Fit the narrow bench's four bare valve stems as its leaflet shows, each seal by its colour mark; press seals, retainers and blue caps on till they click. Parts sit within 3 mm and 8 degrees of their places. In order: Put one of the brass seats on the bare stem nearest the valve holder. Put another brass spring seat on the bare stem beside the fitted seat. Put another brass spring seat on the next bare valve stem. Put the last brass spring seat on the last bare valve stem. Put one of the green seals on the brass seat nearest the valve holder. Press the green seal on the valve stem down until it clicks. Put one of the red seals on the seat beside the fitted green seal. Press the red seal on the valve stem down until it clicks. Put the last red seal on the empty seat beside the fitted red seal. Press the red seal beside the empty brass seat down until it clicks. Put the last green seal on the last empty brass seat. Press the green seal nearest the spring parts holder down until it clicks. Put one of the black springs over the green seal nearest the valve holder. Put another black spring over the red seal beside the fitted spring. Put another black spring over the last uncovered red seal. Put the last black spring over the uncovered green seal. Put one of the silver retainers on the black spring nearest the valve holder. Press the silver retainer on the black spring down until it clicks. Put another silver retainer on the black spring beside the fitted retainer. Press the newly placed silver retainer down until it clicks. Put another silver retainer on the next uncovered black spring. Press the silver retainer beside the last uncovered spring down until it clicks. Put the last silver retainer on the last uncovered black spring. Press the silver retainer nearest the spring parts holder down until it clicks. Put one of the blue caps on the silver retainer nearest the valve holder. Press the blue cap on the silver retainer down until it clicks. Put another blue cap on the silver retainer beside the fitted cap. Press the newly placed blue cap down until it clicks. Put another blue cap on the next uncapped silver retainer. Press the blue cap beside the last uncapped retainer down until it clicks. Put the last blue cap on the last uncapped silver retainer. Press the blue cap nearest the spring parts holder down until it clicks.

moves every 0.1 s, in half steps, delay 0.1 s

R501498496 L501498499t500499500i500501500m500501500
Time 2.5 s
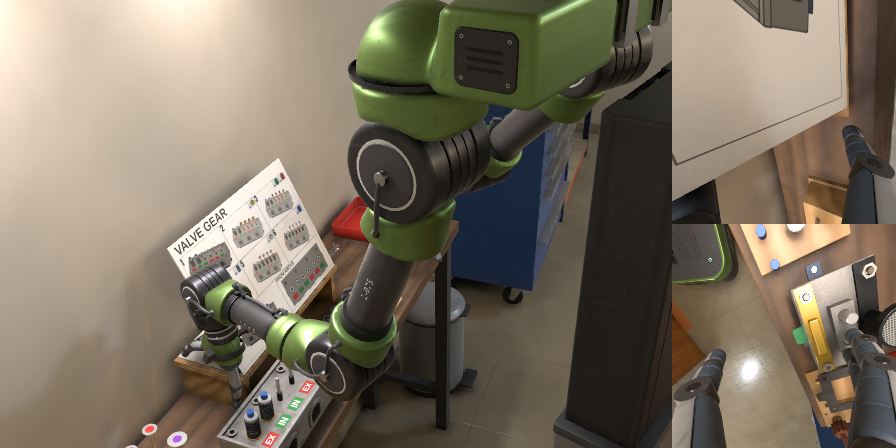C530 R535730616501600500426501568126t500425646i512574647m488574647e562646556 L423729508465588533564548440126t500575645i512426647m488426647e495665442

R501500496506500503500 L496494496500502500500t500491500i500509500m500509500
R501504496514500509500 L490488493500504503500t500488500i500512500m500512500
R504506496520500512500 L476472484499510504500t500489500i500511500m500511500
R504504496521498513500 L459454475499518507500t500489500i500511500m500511500
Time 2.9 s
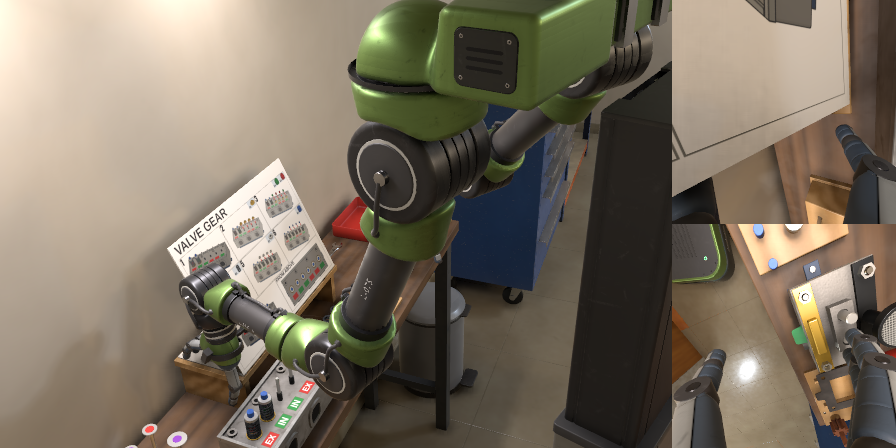C530 R535731616499600503426497568126t500425646i512574647m488574647e563648554 L422729508465588533563548440113t500566646i512436647m488436647e494665442

R504500496520498512500 L444434463496526510500t500489500i500511500m500511500
R504496496518500510500 L431420450494534511500t500489500i500511500m500511500
R506492497517500509500 L430416440490540513500t500489500i500511500m500511500
R507490499513502507500 L434416433489542511500t500489500i500511500m500511500
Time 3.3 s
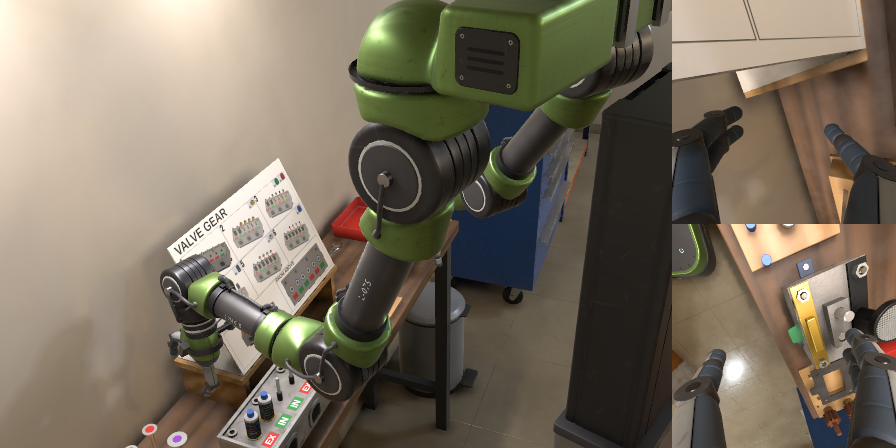C530 R535731616492599514427485566126t500425646i512574647m488574647e568655547 L413719503465587536552550430088t500553646i512448647m488448647e492665441

R508486500511502506500 L444424429486542511500t500489500i500511500m500511500
R511486500510502504500 L454430427484542510500t500489500i500511500m500511500
R511486500510502504500 L465440427483542508500t500489500i500512500m500512500
R513486502508502506500 L474448428480542505500t500488500i500512500m500512500
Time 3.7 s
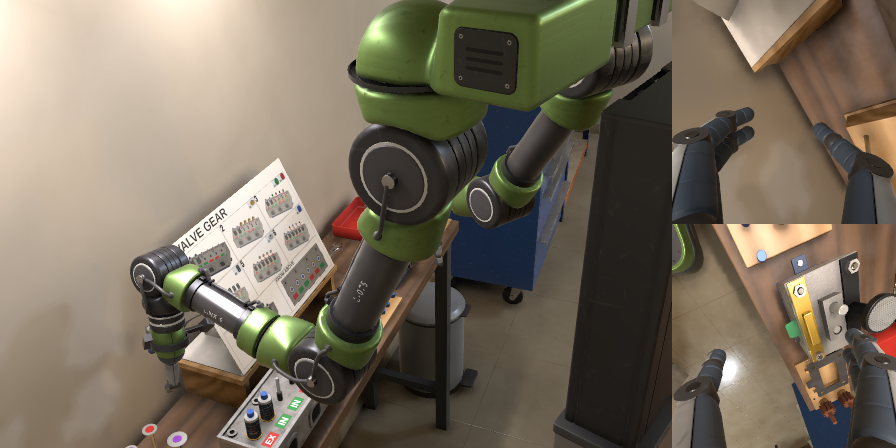C530 R536729616490597520428479566126t500425646i512574647m488574647e571659542 L404707492469587538531547417062t500540646i512461647m488461647e488664439

R513486502507502504500 L484458429479542504500t500488500i500512500m500512500
R513488502506502503500 L489464432479542501500t500487500i500513500m500513500
R511490503504502501500 L495474435477542500500t500487500i500513500m500513500
R510492502504502501500 L501480438477542500500t500493498i500506499m500506499
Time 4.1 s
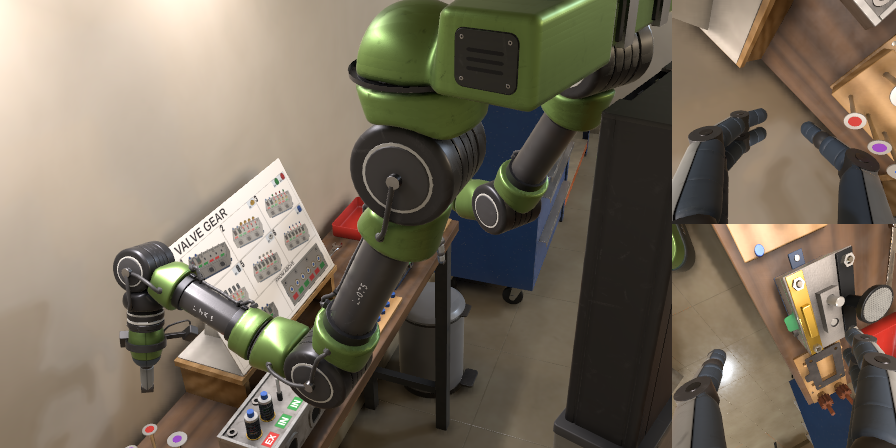C530 R538727617488596524429475566126t500425646i512574647m488574647e573661539 L402701481476591534510538408033t500525646i512475647m488475647e487664437

L506486441476542498500t500479492i500516495m500516495
L509490444476540498500t500493498i500505499m500505499
L512496446476540495500t500485494i500512496m500512496
L515500449475540494500t500509504i500495502m500495502
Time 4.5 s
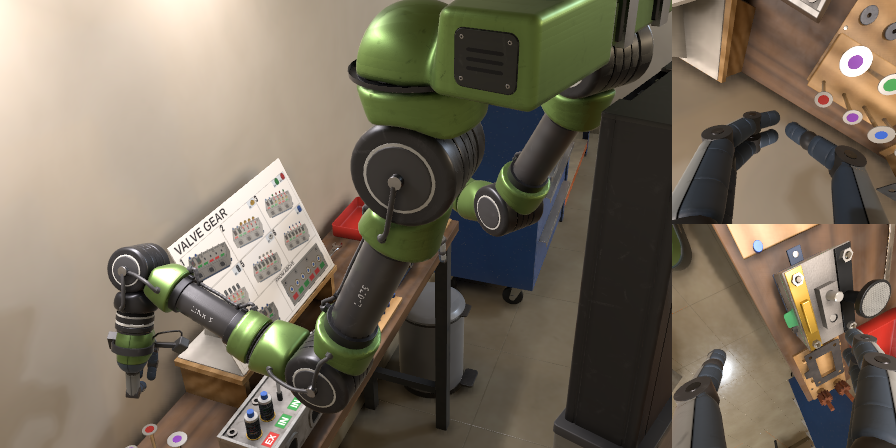C530 R539727617487596525430474566126t500425646i512574647m488574647e574661538 L402699472483595527489526404006t500510642i512487645m488487645e487664436

L516504451475540494500i500495502m500495502
L518506452475538494500
L519508454475538494500
R501498499 L519510456473538493500
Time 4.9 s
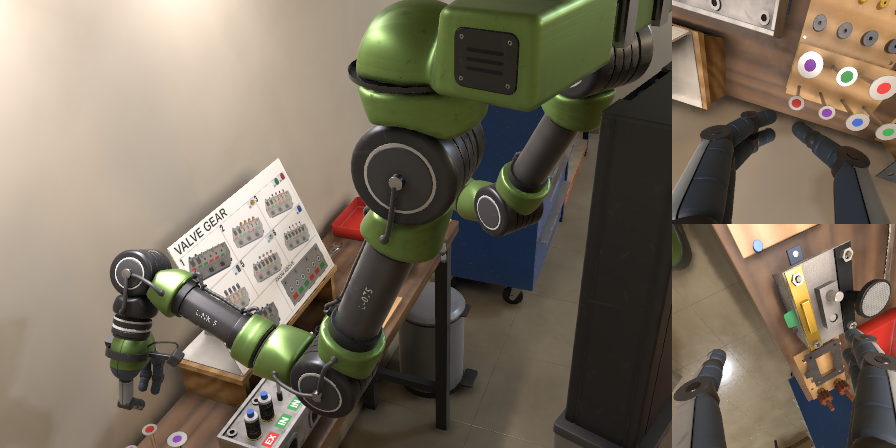C530 R539727617487596525430474566126t500425646i512574647m488574647e574661538 L405700465491598517470514406018t500518645i512483646m488483646e489665434

L519512459475536491500
L517512463476534493500
L514510472480526494500
L512506478484520496500
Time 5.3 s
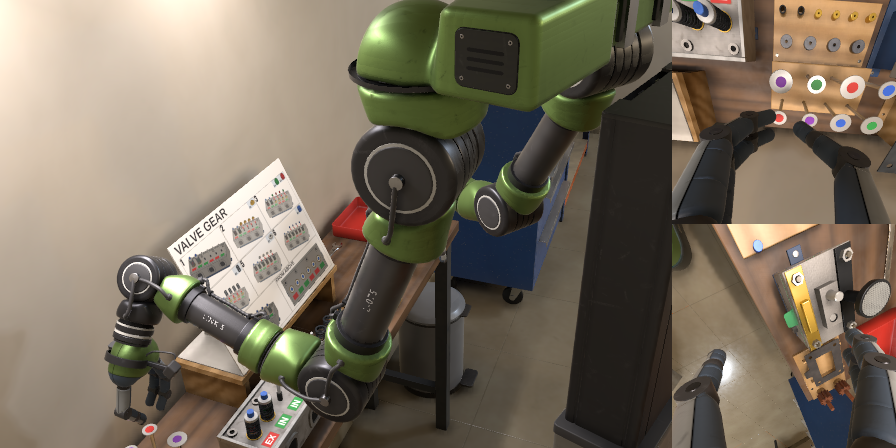C530 R539727617487596525430474566126t500425646i512574647m488574647e574661538 L407702458498600505452503412019t500519645i512483646m488483646e492666433

L509504486
hold
hold
L501500499500502500500
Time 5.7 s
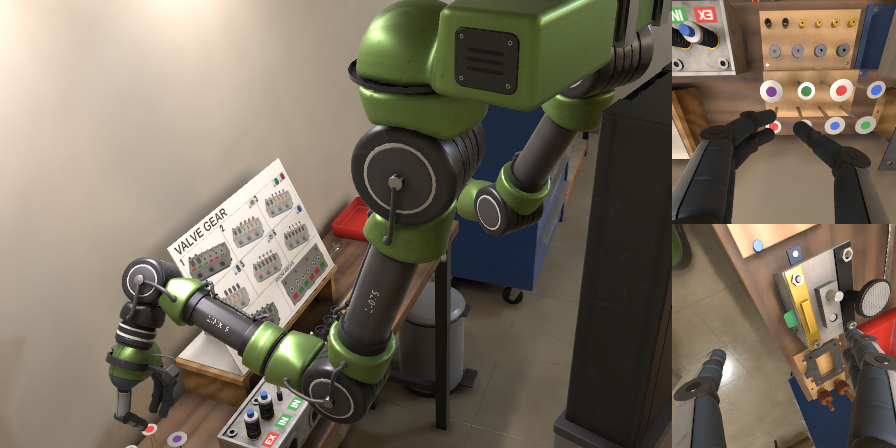C530 R539727617487596525430474566126t500425646i512574647m488574647e574661538 L409702456500600500447499415019t500519645i512483646m488483646e493667433

hold
L501498499
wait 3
R503496497 L503498497
hold
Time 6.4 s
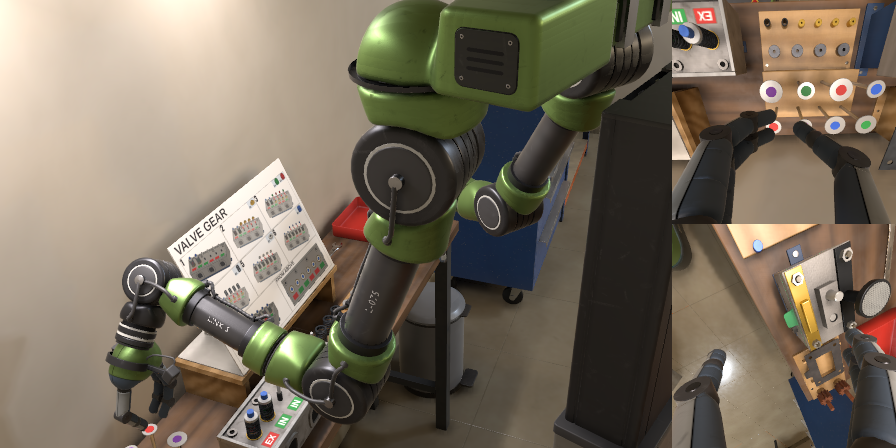C530 R539727617487596525430474566126t500425646i512574647m488574647e574661538 L409702456500600500446500416019t500519645i512483646m488483646e493667433

hold
L503498497
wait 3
B500498500
B501491499
